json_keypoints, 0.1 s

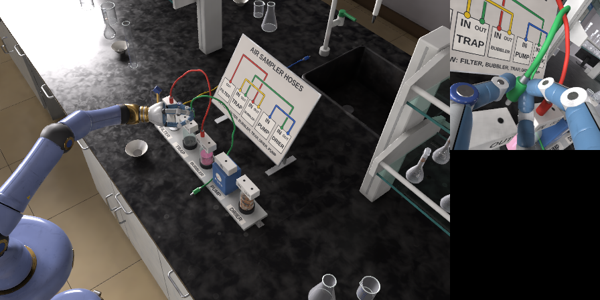R 665 461 1022, 98 -18 -1, -18 -98 1, 9, tips 0 -19 148, 7 6 146, -7 6 147. Base. Camera 587 -695 2152, 12 64 -76, 98 -18 0
{"arm": {"points": [546.5, 482.3, 1022.6, 667.2, 475.4, 1021.6, 662.0, 446.8, 1021.9], "thumb": [0.0, -19.2, 148.3], "index": [6.8, 5.9, 146.5], "middle": [-7.4, 5.9, 147.3]}, "base": [0.0, 0.0, 0.000]}

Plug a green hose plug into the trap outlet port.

{"arm": {"points": [542.6, 482.8, 1020.9, 663.3, 476.6, 1015.7, 657.9, 446.5, 1016.0], "thumb": [0.0, 12.0, 130.1], "index": [5.2, -12.7, 139.9], "middle": [-5.5, -14.0, 140.1]}, "base": [-0.1, 0.2, 0.000]}
